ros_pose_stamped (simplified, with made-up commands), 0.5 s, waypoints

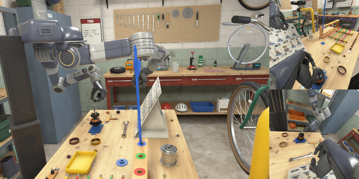R 439 -204 1118, -26 -5 -96, -18 98 0, 4, tips 18 33 106, 18 61 108, 7 44 74, -10 40 66, -21 39 60. L 267 -9 1032, -50 -17 -85, -33 95 0, 3, tips 19 -33 107, 19 -58 108, 7 -45 63, -10 -43 56, -22 -42 51. Base. Camera -221 -1005 1393, 60 76 -26, 78 -63 -3
right_pose: {position: {x: 0.4387, y: -0.2041, z: 1.1177}, orientation: {x: 0.087, y: -0.987, z: 0.012, w: 0.133}}
right_gripper: {position: 0.0044}
right_thumb: {thumb_x: 0.0178, thumb_y: 0.0331, thumb_z: 0.1062}
right_index: {index_x: 0.0181, index_y: 0.0613, index_z: 0.1077}
right_middle: {middle_x: 0.0067, middle_y: 0.0438, middle_z: 0.0740}
right_ring: {ring_x: -0.0102, ring_y: 0.0400, ring_z: 0.0662}
right_little: {little_x: -0.0213, little_y: 0.0390, little_z: 0.0597}
left_pose: {position: {x: 0.2665, y: -0.0088, z: 1.0325}, orientation: {x: 0.159, y: -0.948, z: 0.044, w: 0.271}}
left_gripper: {position: 0.0035}
left_thumb: {thumb_x: 0.0189, thumb_y: -0.0330, thumb_z: 0.1066}
left_index: {index_x: 0.0193, index_y: -0.0580, index_z: 0.1081}
left_middle: {middle_x: 0.0068, middle_y: -0.0449, middle_z: 0.0626}
left_ring: {ring_x: -0.0100, ring_y: -0.0430, ring_z: 0.0557}
left_little: {little_x: -0.0218, little_y: -0.0419, little_z: 0.0512}
base: {forward: 0.0000, left: 0.0000, turn_left: 0.000}

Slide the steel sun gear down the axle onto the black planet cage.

right_pose: {position: {x: 0.4388, y: -0.2041, z: 1.1178}, orientation: {x: 0.087, y: -0.987, z: 0.012, w: 0.133}}
right_gripper: {position: 0.0047}
right_thumb: {thumb_x: 0.0170, thumb_y: 0.0336, thumb_z: 0.1062}
right_index: {index_x: 0.0183, index_y: 0.0611, index_z: 0.1076}
right_middle: {middle_x: 0.0066, middle_y: 0.0439, middle_z: 0.0741}
right_ring: {ring_x: -0.0102, ring_y: 0.0411, ring_z: 0.0657}
right_little: {little_x: -0.0210, little_y: 0.0389, little_z: 0.0597}
left_pose: {position: {x: 0.2538, y: -0.0119, z: 1.0293}, orientation: {x: 0.159, y: -0.948, z: 0.044, w: 0.271}}
left_gripper: {position: 0.0000}
left_thumb: {thumb_x: 0.0186, thumb_y: -0.0383, thumb_z: 0.1037}
left_index: {index_x: 0.0202, index_y: -0.0506, index_z: 0.1040}
left_middle: {middle_x: 0.0069, middle_y: -0.0444, middle_z: 0.0628}
left_ring: {ring_x: -0.0104, ring_y: -0.0424, ring_z: 0.0558}
left_little: {little_x: -0.0214, little_y: -0.0419, little_z: 0.0512}
base: {forward: 0.0002, left: 0.0002, turn_left: 0.001}
